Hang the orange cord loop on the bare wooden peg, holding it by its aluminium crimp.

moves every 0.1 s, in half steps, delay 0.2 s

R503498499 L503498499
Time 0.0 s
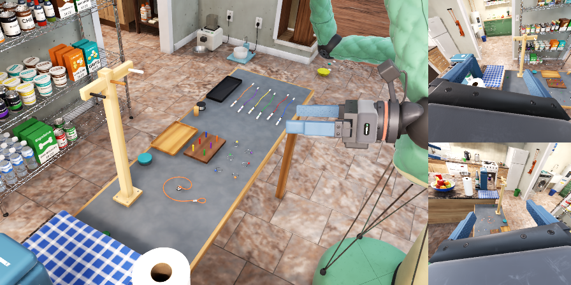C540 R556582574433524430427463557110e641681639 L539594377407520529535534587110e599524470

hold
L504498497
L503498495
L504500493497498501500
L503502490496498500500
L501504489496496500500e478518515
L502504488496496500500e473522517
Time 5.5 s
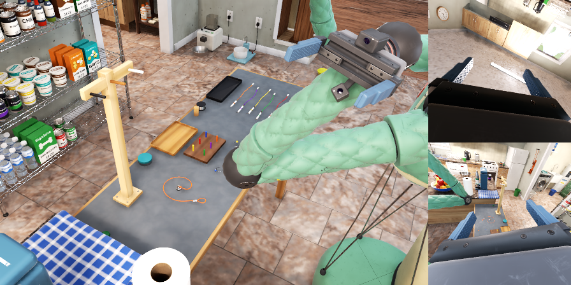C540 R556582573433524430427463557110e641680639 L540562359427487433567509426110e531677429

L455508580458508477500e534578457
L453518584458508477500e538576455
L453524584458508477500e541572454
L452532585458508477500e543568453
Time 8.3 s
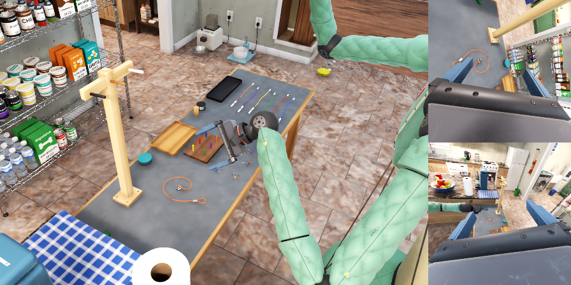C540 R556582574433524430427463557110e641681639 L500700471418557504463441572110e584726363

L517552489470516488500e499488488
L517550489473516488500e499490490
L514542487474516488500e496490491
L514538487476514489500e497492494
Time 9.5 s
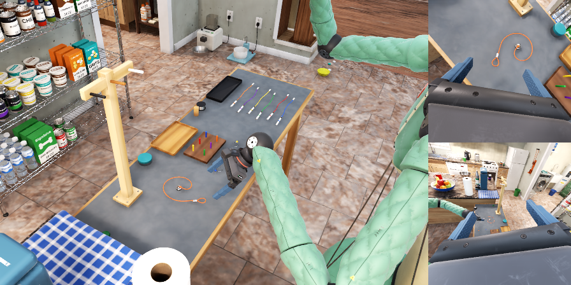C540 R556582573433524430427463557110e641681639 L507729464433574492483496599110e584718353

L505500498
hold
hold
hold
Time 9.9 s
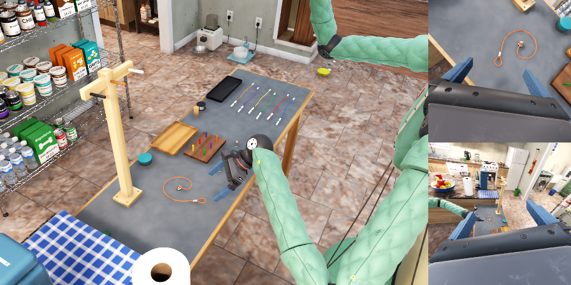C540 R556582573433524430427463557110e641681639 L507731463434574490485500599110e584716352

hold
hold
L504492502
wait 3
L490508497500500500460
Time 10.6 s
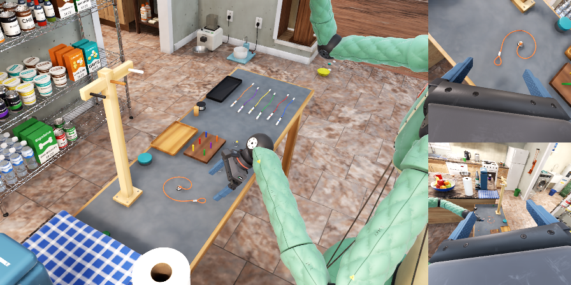C540 R556582574433524430427463557110e641681639 L508730463434574490485500599110e584717352

L477518497500500500460
L471522496500500500460
L471520496500502500460
L472520494500502500460
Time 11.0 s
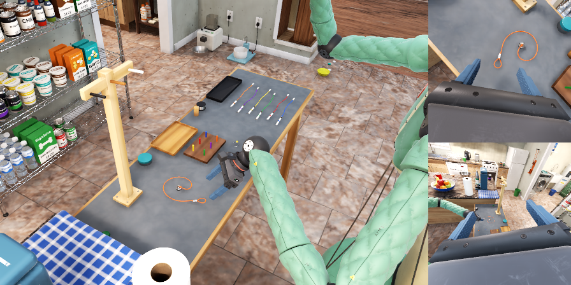C540 R556582574433524430427463557110e641681639 L505733463434574490485500599080e584717352

L472520496500500500464
L472522496e499516518
L474520497
L480518496
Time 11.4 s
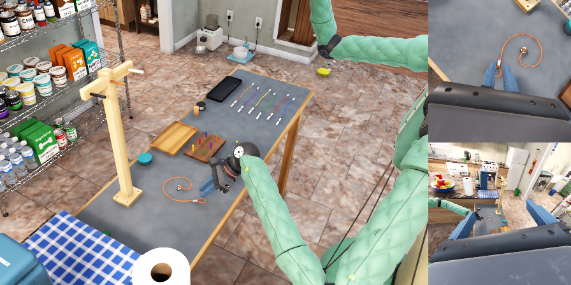C540 R556582573433524430427463557110e641681639 L497739462434575491486500599017e584717352

L486516497
L492514498
L494512499
L496510500
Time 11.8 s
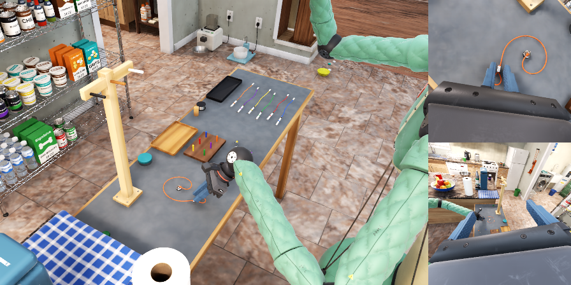C540 R556582574433524430427463557110e641681639 L492744461434575491486500599017e584718354

L497510501
L500504500
hold
hold
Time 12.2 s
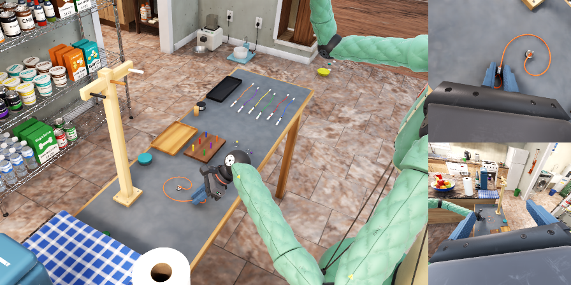C540 R556582574433524430427463557110e641681639 L491746461434575491486500599017e585719354

L502498501500500500483
hold
hold
hold
L500494500
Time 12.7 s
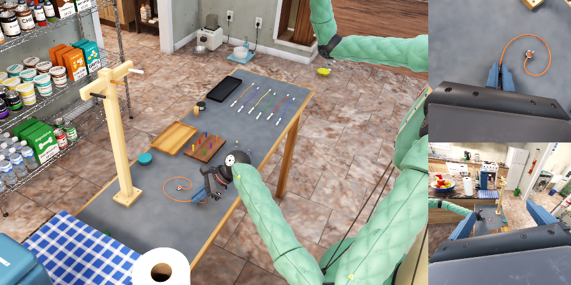C540 R556582573433524430427463557110e641681639 L491746461434575491486500599007e585719354

L500486500
L502470501503498499500
L502452501508494502500
L497436501517486502500e493510517
L492420502525478504500e494518524
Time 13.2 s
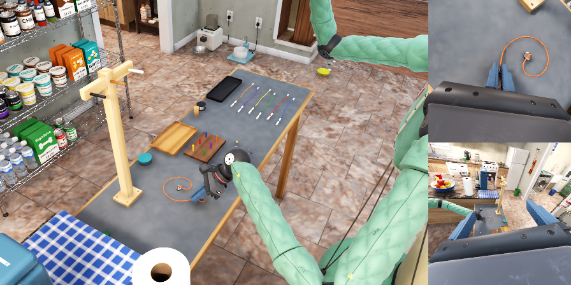C540 R556582574433524430427463557110e641681639 L491744461434575491485499599008e584718354

L491412504533472506500e496524532
L487406507541466508500e497532539
L483408507544464510500e497540548
L480406507548464512500e496544557
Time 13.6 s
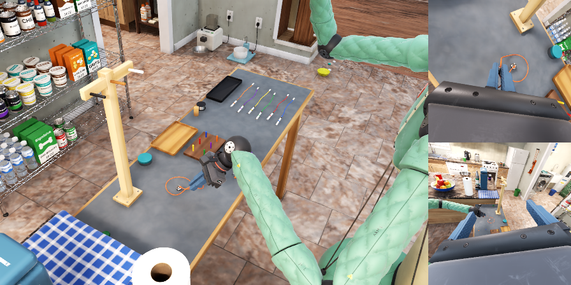C540 R556582574433524430427463557110e641681639 L489728461433574495471480594008e583720357

L479406509549464510500
L479406509549466510500
L481410510550468509500
L480406512553468508500e486540590
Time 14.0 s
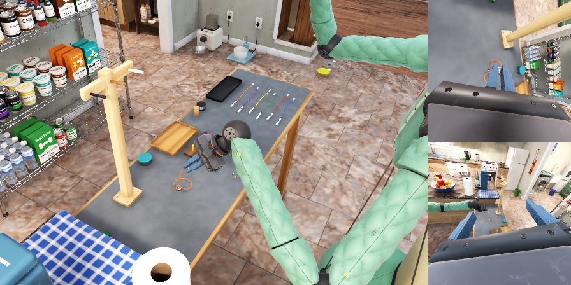C540 R556582574433524430427463557110e641681639 L484708463428570502451448569008e583728367

L481410510551468507500e484536598
L481410510554470506500e480530601
L484410509554472504500e476522603
L486410509556472501500
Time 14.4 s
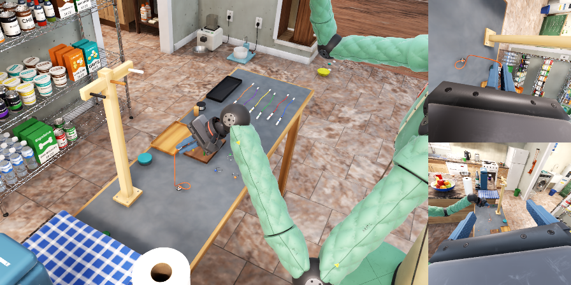C540 R556582574433524430427463557110e641680639 L479689465423563510442425530008e580736385

L489410508555474500500
L493408508556474498500
L497408505556476496500e470494618
L500406504560478494500
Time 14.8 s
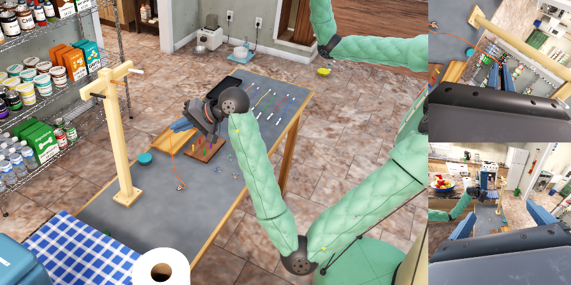C540 R556582574433524430427463557110e641680639 L476672467420557518441420490008e575740407

L503408504560478494500
L504412502558480493500
L499416493555482491500e471464609
L493430480546486491500
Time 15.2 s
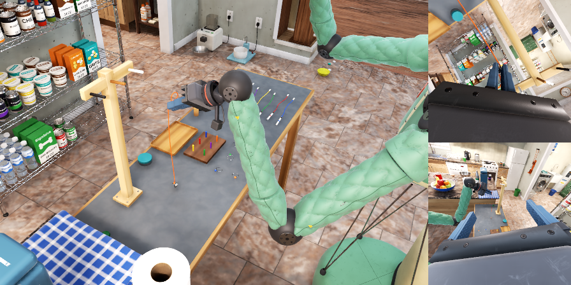C540 R556582574433524430427463557110e641680639 L475651468418549529444440443008e568737431

L485446469536490492500
L481464460523492494500
L481480463513496498500
L489490474504498500500
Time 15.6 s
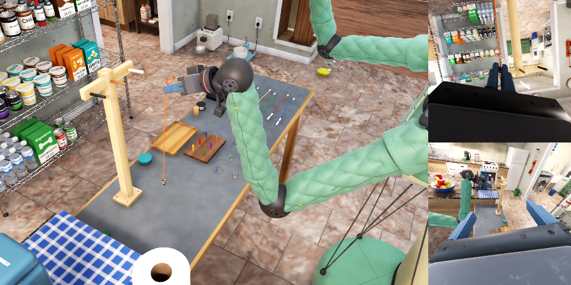C540 R556582574433524430427463557110e641680639 L473637465417543536448467421008e562729449

L494496486
L500496496
hold
hold
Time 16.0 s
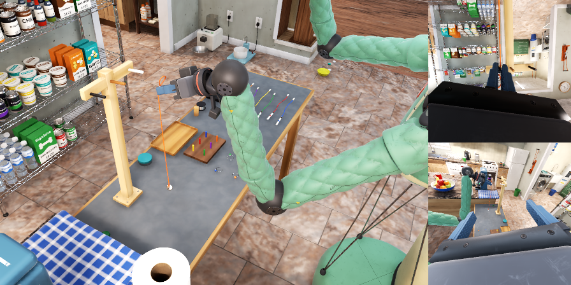C540 R556582574433524430427463557110e641680639 L469634458417542538450475417008e560726449

hold
hold
hold
hold
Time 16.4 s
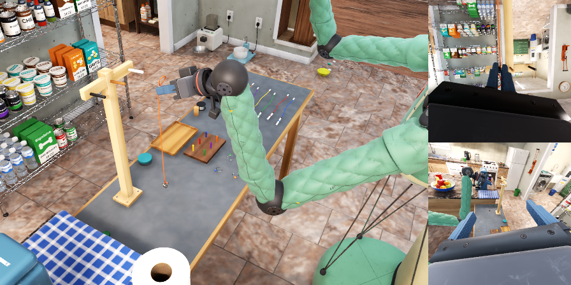C540 R556582574433524430427463557110e641680639 L469633458417542538450474417008e560726449

hold
hold
hold
L504498497
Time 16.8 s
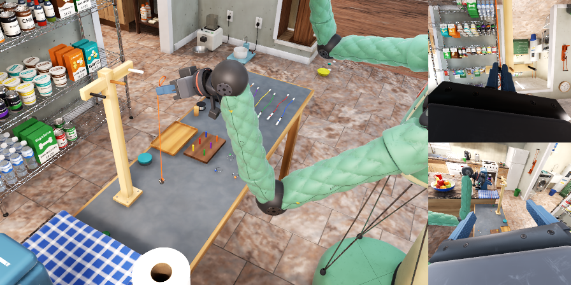C540 R556582574433524430427463557110e641680639 L469633458417542538450474417008e560726449

hold
L503496499
hold
hold
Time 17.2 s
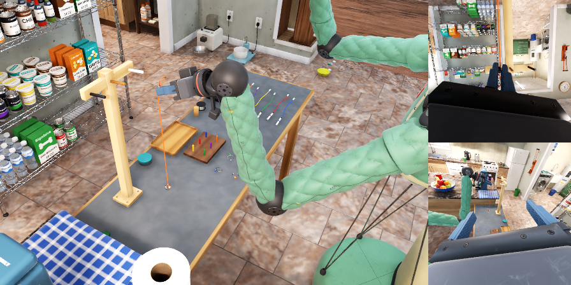C540 R556582574433524430427463557110e641680639 L470634458417542538450474417008e560727449

hold
hold
hold
hold
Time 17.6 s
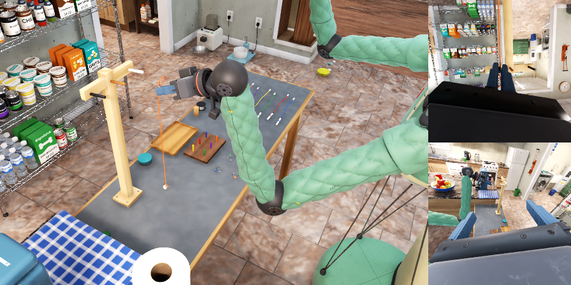C540 R556582574433524430427463557110e641680639 L469634458417542538450474417008e560726449

hold
hold
hold
hold
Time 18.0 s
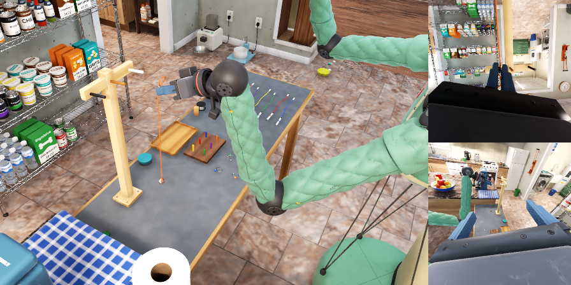C540 R556582574433524430427463557110e641680639 L469634458417542538450474417008e560726449

hold
hold
hold
hold
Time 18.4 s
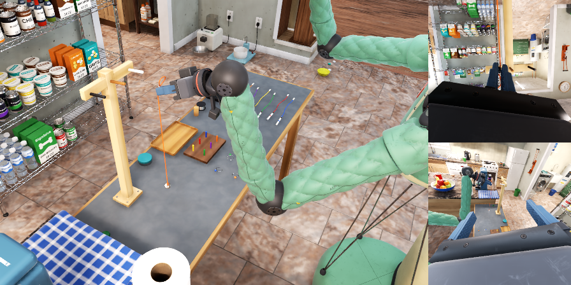C540 R556582574433524430427463557110e641680639 L469634458417542538450474417008e560726449

hold
hold
hold
hold
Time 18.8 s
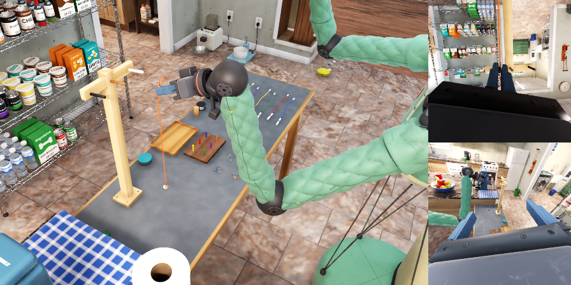C540 R556582574433524430427463557110e641680639 L469634458417542538450474417008e560726449

hold
hold
hold
hold
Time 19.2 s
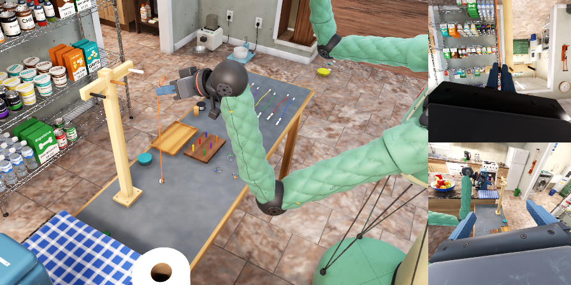C540 R556582574433524430427463557110e641680639 L469634458417542538450474417008e560726449

hold
hold
hold
hold
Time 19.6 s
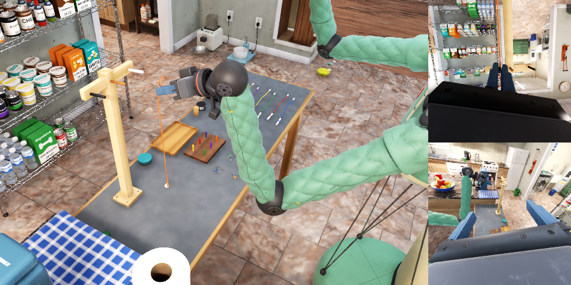C540 R556582574433524430427463557110e641680639 L469634458417542538450474417008e560726449

hold
hold
hold
hold
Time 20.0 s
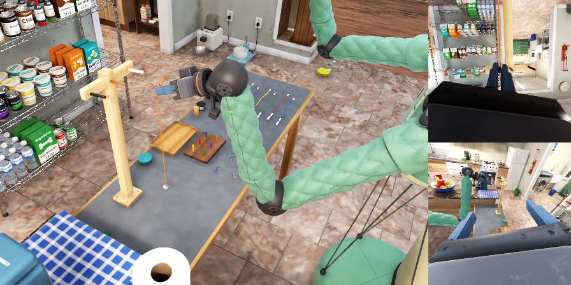C540 R556582574433524430427463557110e641680639 L469634458417542538450474417008e560726449

hold
hold
hold
hold
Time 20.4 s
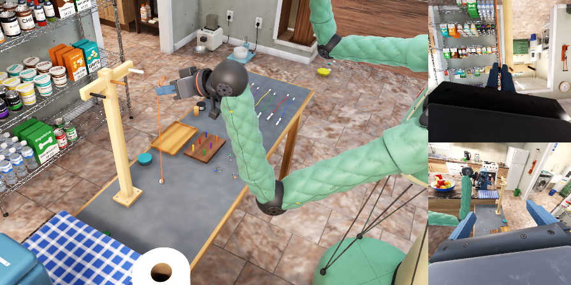C540 R556582574433524430427463557110e641680639 L469634458417542538450474417008e560726449

L487496495
L468496492
L458498489
L457498486e491488500
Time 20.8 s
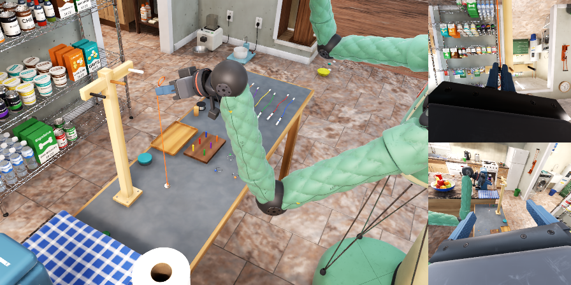C540 R556582574433524430427463557110e641680639 L469634458417542538450474417008e559726448

L457496486
L460496490
L465498493
L471498496
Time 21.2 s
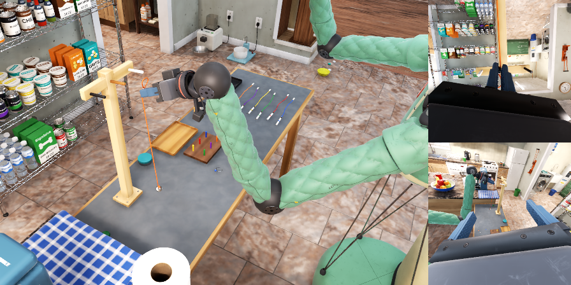C540 R556582574433524430427463557110e641680639 L458634455417542538449475418008e557723447

L477496501
L479496505
L485498508
L486498509
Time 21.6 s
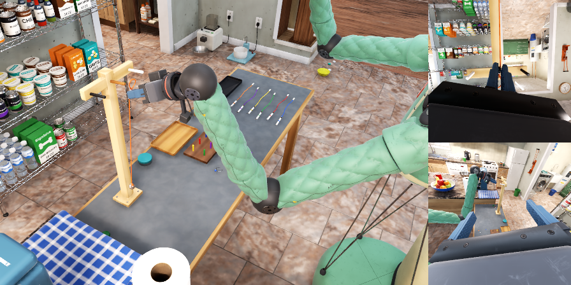C540 R556582574433524430427463557110e641680639 L451634454417542538450475418008e555721446

L485498510
L485500510
L485502510e500496513
L488500509
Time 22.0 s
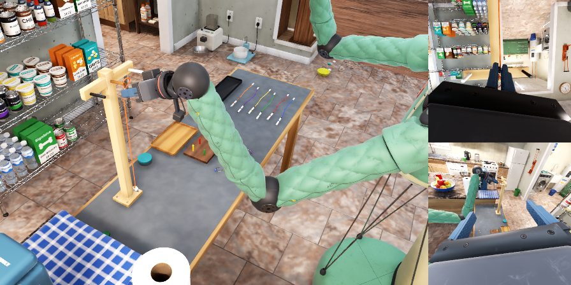C540 R556582574433524430427463557110e641680639 L446635456417542538450474417008e554720446

L488500509
L491504509
L494506506
L501506503
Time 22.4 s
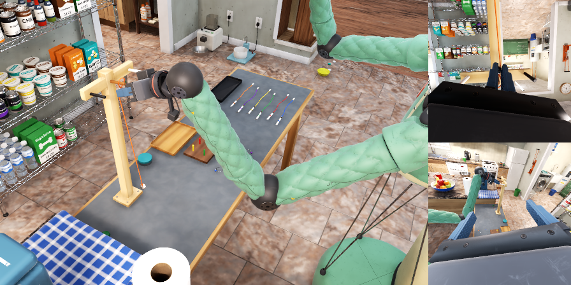C540 R556582574433524430427463557110e641680639 L443636458417542538450474417008e554719448

L504502502
hold
hold
hold
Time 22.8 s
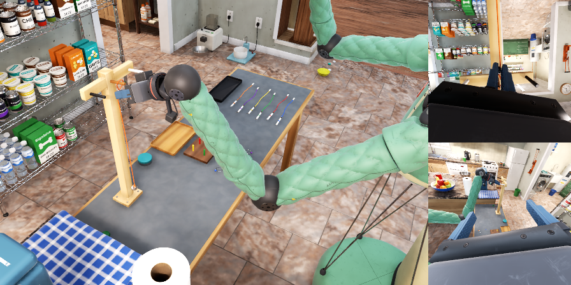C540 R556582574433524430427463557110e641680639 L442638459417542538450474417008e554720448

hold
hold
L503496499
hold
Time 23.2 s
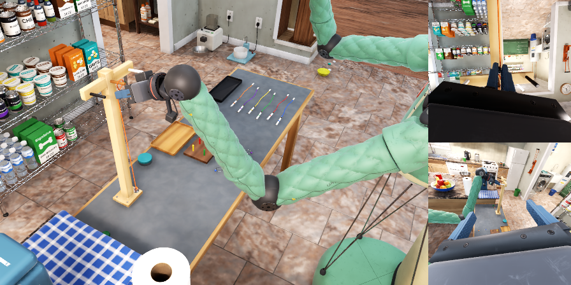C540 R556582574433524430427463557110e641680639 L442638459417542538450474417008e554720448

hold
hold
hold
hold
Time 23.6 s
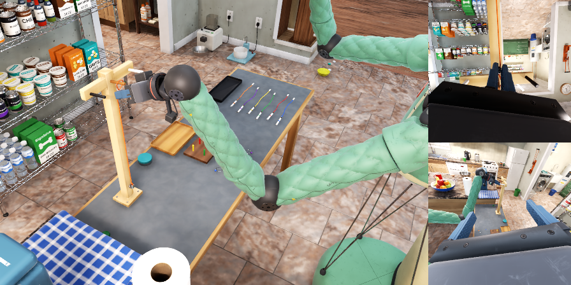C540 R556582574433524430427463557110e641680639 L442638459417542538450474417008e554720448

hold
hold
hold
hold
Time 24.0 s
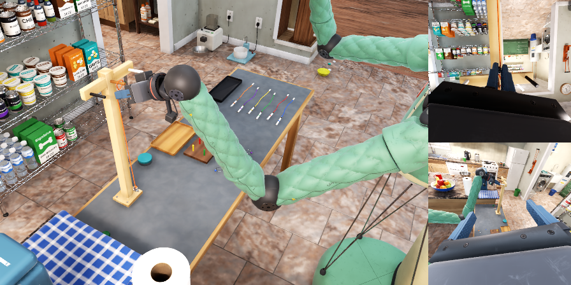C540 R556582574433524430427463557110e641680639 L442638459417542538450474417008e554720448

L504496502500500500538
hold
hold
hold
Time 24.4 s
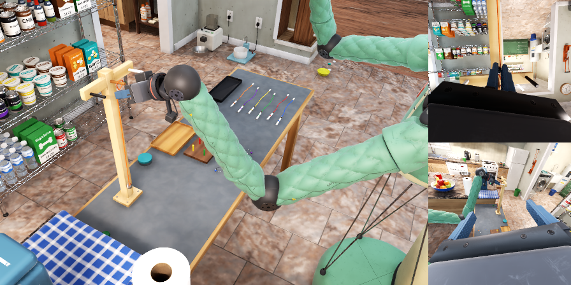C540 R556582574433524430427463557110e641680639 L442638459417542538450475417008e554720448

hold
hold
L509494496
L525494486
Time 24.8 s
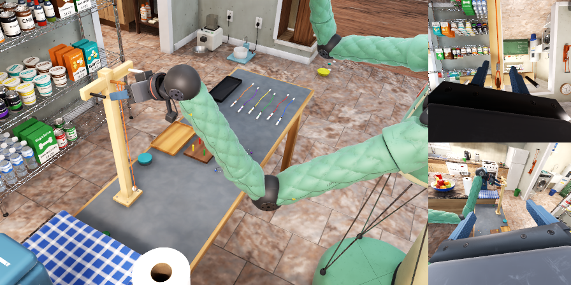C540 R556582574433524430427463557110e641680639 L442638459417542538450475417046e554720448

L542494477
L554492472e512518495
L561490467500500500528e512518495
L567492464e515520490
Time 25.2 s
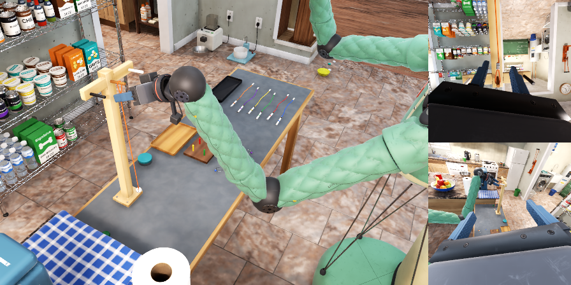C540 R556582574433524430427463557110e641680639 L446638456417542538450474417046e555722446

L572492459500500500540
L572492459500500500540
L567492464500500500535
L551492473
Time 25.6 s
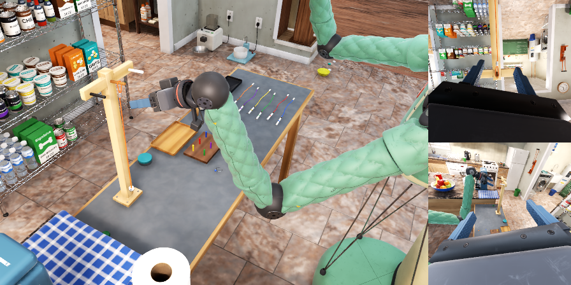C540 R556582574433524430427463557110e641680639 L460637448417541538450474417075e558726444

L535494482e505506498
L518496492e502502505
hold
hold
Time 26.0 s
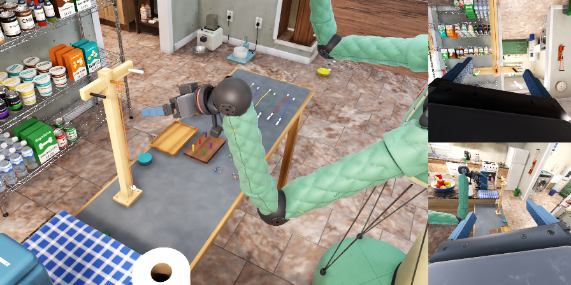C540 R556582573433524430427463557110e641680639 L471636442417541538450474417110e560728441

hold
hold
hold
hold
